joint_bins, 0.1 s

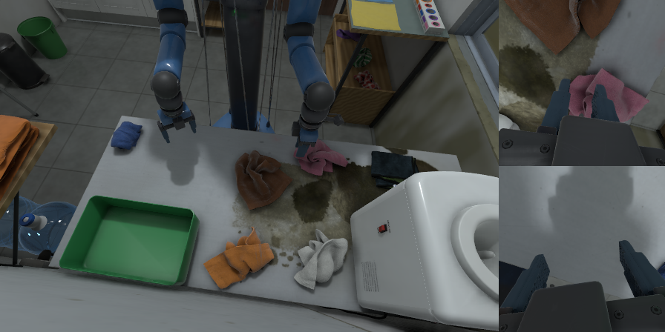R joints -13 -10 107 -4 -96 -25, 373 -160 842, 4 -5 -100, 61 -79 7, 90. L joints 11 -10 112 1 -95 -98, 390 273 870, 12 0 -99, -99 -7 -12, 30. Torso joints 763. Base. Camera 823 145 1540, -45 -5 -89, -14 99 2

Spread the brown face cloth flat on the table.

114 132 123 128 129 132 245 124 129 125 128 128 118 81 128 128 128 128
